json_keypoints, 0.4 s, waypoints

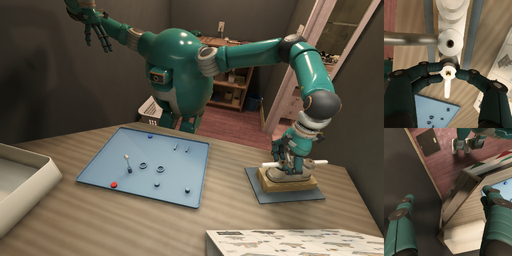R 291 -241 310, 0 1 -100, 0 100 1, 126, tips 0 -75 146, 12 74 147, -12 74 147. L 297 663 114, -3 -3 -100, 77 64 -4, 20, tips 0 21 129, 12 -16 131, -12 -16 130. Base. Camera 783 594 545, -67 -39 -63, -55 83 7
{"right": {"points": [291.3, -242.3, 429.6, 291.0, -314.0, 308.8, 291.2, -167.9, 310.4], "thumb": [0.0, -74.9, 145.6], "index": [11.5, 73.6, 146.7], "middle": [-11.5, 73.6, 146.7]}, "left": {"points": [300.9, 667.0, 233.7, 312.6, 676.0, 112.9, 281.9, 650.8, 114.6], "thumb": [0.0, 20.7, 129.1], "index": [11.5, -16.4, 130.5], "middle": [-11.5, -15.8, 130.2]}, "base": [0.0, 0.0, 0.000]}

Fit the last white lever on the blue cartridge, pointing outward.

{"right": {"points": [290.8, -240.8, 430.2, 290.7, -313.6, 310.1, 291.0, -167.5, 310.3]}, "left": {"points": [300.4, 666.9, 232.7, 315.9, 679.1, 111.8, 277.4, 647.4, 113.9], "thumb": [0.0, 26.5, 129.0], "index": [11.5, -22.3, 130.6], "middle": [-11.5, -19.9, 130.2]}, "base": [-0.6, -0.3, 0.000]}
